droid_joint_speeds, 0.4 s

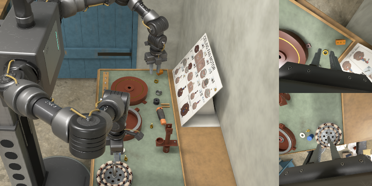R joints 107 44 -118 130 -70 -1 -13, 409 -290 185, 0 0 -100, 11 -99 0, 28. L joints 90 39 -118 83 -62 4 -114, 557 361 72, 0 0 -100, 93 36 0, 28. Torso joints 812. Base. Camera 488 -1115 1294, 0 73 -69, 100 4 4

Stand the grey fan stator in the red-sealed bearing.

[0.08, 0.20, -0.09, 0.14, 0.00, -0.04, 0.05, 0.75, -0.01, -0.24, 0.02, -0.18, -0.03, 0.07, -0.05, 0.75, -0.004, 0.000, 0.000, 0.122]
